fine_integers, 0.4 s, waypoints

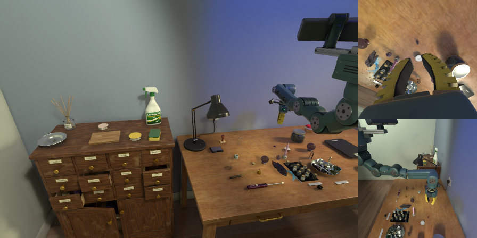R 548 -169 202, 0 0 -100, 84 -55 0, 22. Base. Camera -479 717 778, 89 -15 -43, -17 -99 0
54842,-16872,20192,27633,14888,36,2233,0,0,0

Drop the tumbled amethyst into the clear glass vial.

54791,-16855,9979,27643,14891,22,2129,0,0,0
